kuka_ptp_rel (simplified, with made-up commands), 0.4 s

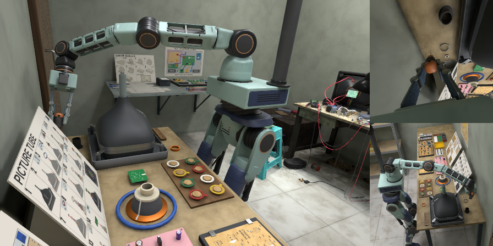R joints 17 83 -36 33 68 80 45, 709 -183 156, 20 46 -86, -98 4 -21, 31. Torso joints 426. Base. Camera 674 794 480, -44 -83 -34, -89 45 6

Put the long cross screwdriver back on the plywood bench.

PTP_REL {A1 -2.76, A2 -0.35, A3 -3.05, A4 3.19, A5 -2.63, A6 -6.40, A7 0.46}
GRIP(28.0)
